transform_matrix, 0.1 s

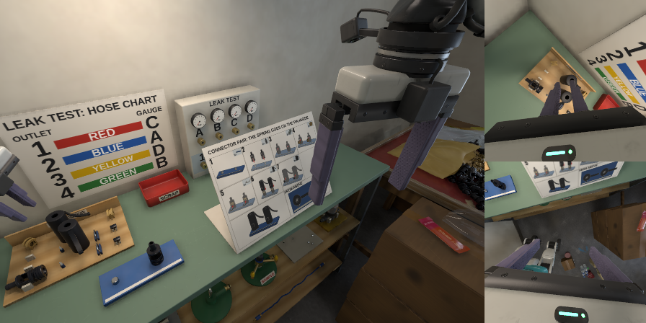R 364 -248 339, 0 0 -100, 0 -100 0, 128. L 625 382 177, 40 11 -91, 89 -29 36, 24. Base. Camera 156 -21 557, 80 -19 -56, -23 -97 0
right matrix: 1.000 0.000 0.000 0.364 0.000 -1.000 0.001 -0.248 0.000 -0.001 -1.000 0.339; gripper: 0.128
left matrix: 0.227 0.887 0.403 0.625 0.950 -0.292 0.108 0.382 0.213 0.358 -0.909 0.177; gripper: 0.024
base: 0.000 0.000 0.000

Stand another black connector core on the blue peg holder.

right matrix: 1.000 0.000 0.000 0.364 0.000 -1.000 0.000 -0.248 0.000 0.000 -1.000 0.339
left matrix: 0.135 0.931 0.339 0.610 0.986 -0.161 0.052 0.404 0.103 0.327 -0.939 0.159
